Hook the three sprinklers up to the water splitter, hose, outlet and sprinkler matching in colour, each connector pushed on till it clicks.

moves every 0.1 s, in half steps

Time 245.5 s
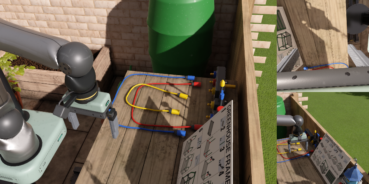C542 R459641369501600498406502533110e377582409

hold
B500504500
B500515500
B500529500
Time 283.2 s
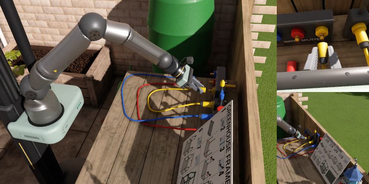C542 R556711484574564481476500403022e449615469

R510502497
R519502494
R523500493
R523498495
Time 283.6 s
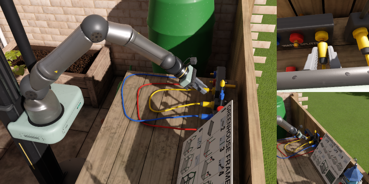C542 R560711483574564481476500403022e451617469

R525500495
R525502495
R527500493
R531502492
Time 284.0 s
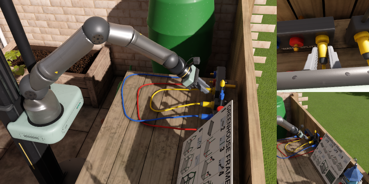C542 R563711482573566481475500403022e452619468

R533502492
hold
R510500497
R498500500
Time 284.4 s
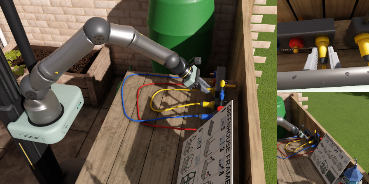C542 R563711482573565481476500403022e452619468

R494500501
hold
hold
R496500500500500500518
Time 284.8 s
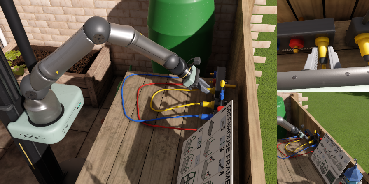C542 R563711482574564481476500403022e452619468

R498500500
hold
hold
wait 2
R487478505
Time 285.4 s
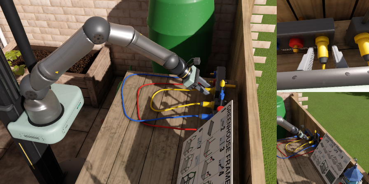C542 R563711482574564481476500403040e452619468

R472458513500498500518
R461458542500496500500
R458474570500496500500
R462492586500496500500
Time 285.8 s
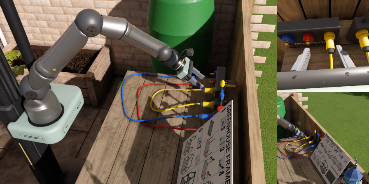C542 R555704491575564483478500402058e446611471

R468504589498496498500
R475510574e501506526
R484506552500498500500e502506514
R493504523
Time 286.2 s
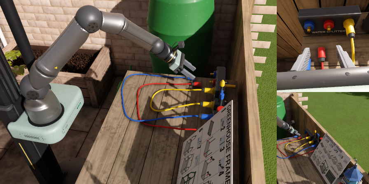C542 R550705507576564485480500402058e445612477

hold
R500500500
hold
R502504500500500500482
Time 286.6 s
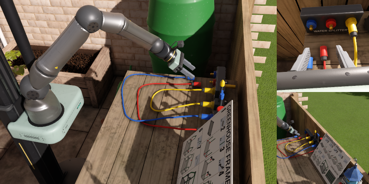C542 R549705508576564485481500402055e445612478

R510524497
R519546496
R525564497
R525568497
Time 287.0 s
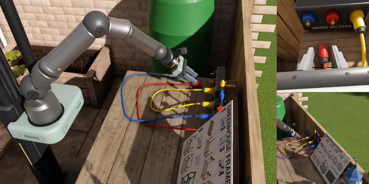C542 R554716507575564485481500402040e450618479

R517554496
R508532497
hold
R500504500
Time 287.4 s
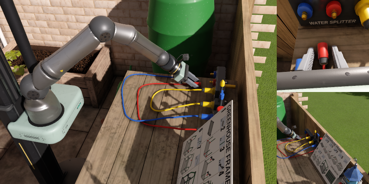C542 R555722507576564485480500402040e454624480

R500500500
R500500500500498500460
hold
R500500498
hold
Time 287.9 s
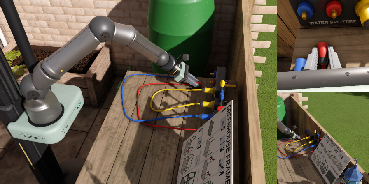C542 R556722507576564485481500402022e454624480

hold
hold
R500480500500502500500
R502460496
R512450481500504498500
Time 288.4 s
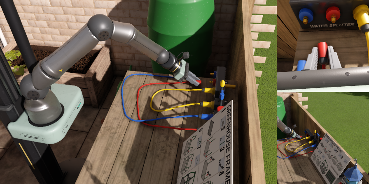C542 R556718506576563485480500402022e453622480

R522456466500508498500
R522472464500508498500
R517490472498504498500
R510498483
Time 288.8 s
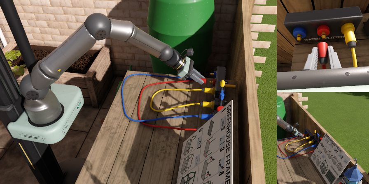C542 R560711500576562481476500403022e452620477

hold
hold
hold
R508502499502502500500
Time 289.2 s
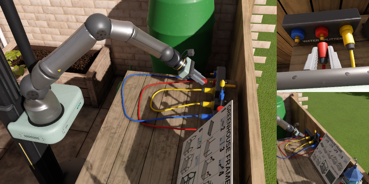C542 R561711499576562481476500403022e452620477

R517502496
R523502495
R523500495
R523500495
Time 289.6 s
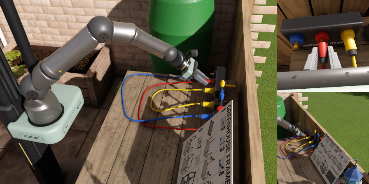C542 R565712498576562481475501403022e454623477

R525500493
R529500491
R533500492
R535502492
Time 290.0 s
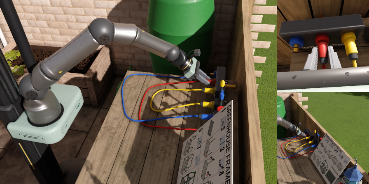C542 R567711497574564480474500403022e455625476

hold
R512502497
R498502500
R496502502
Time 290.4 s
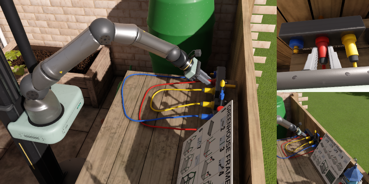C542 R567711497575563481475500403022e455624476

Re500500496
hold
hold
R498502500500500500518
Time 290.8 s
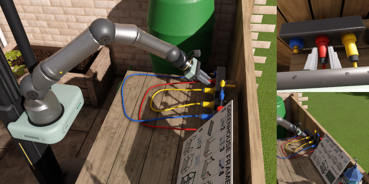C542 R567711497576562481475501403022e455624476

hold
R500500500
hold
hold
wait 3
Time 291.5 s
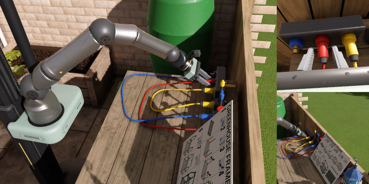C542 R567711497576562481475501403040e455624476

R490482503
R475464509500500500518
R461456524
R451464541500500502500
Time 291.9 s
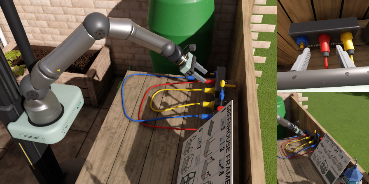C542 R561704501576562481475501403058e451618476

R445482556
R446502566
R448510568500500502500
R452508565
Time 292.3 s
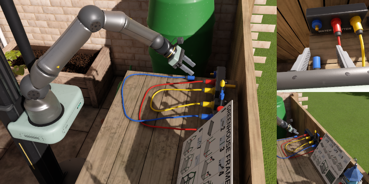C542 R550704513575563481475500403058e446614482

R462504550
R476504533
R488502515
R498502504
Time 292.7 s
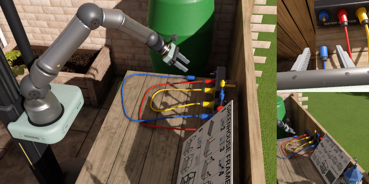C542 R544705521575563481475500403058e444613486

R500500500
hold
R502504500500500500482
R510524497
R519546496
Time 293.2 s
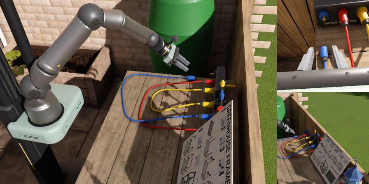C542 R544706521575563481475500403040e445615487

R523564495e534542504
R523568495500498500500
R517554494
R506532499
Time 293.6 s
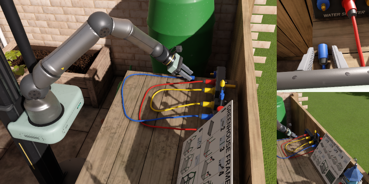C542 R549720520575564481476500403040e452624488

R502512500
R500504500
hold
R500500500500500500460
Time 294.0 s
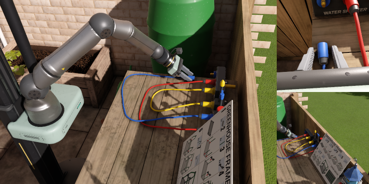C542 R550722520575563481476500403040e453625489

hold
hold
hold
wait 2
R502474498
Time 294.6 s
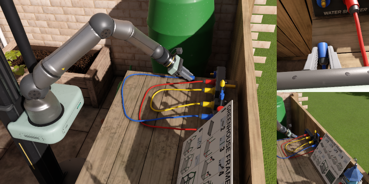C542 R550722520575564481476500403022e453625489

R511448495
R538448482498500498500
R566464471
R564484471500500498500
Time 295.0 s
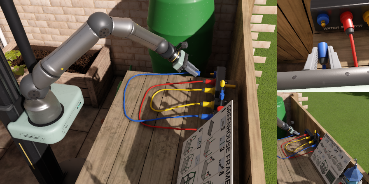C542 R558712516575563481476499403022e453624486

R547492479
R525498489
hold
hold
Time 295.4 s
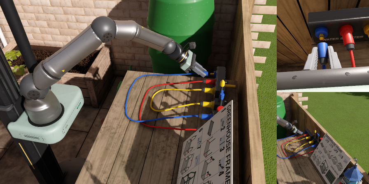C542 R564711514576562481476500403022e455626484

hold
R508500499500502500500
R518500498
R523502495
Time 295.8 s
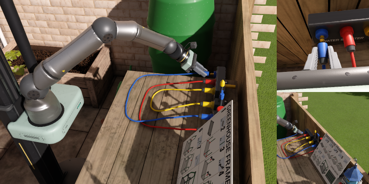C542 R566711513576562480475500403022e456628484

R523500493
R523500495
R523500493
R527500493
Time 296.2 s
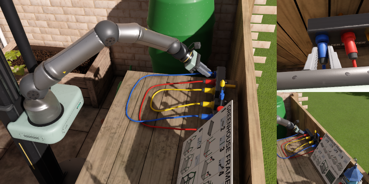C542 R570711512575563480475500403022e458631484

R533502492
R533502492
hold
R512502497
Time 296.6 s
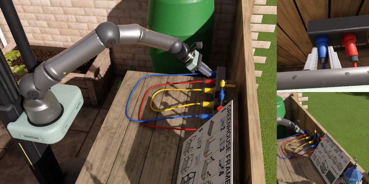C542 R571711512574564480475500403022e459632483

R498502500499500494500e496492500
R496502502
hold
R496502500500500500500
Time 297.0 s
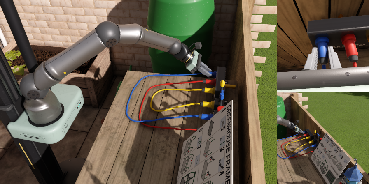C542 R571711512576562480475500403022e458632483

hold
R496502500500500500518
R498502500
hold
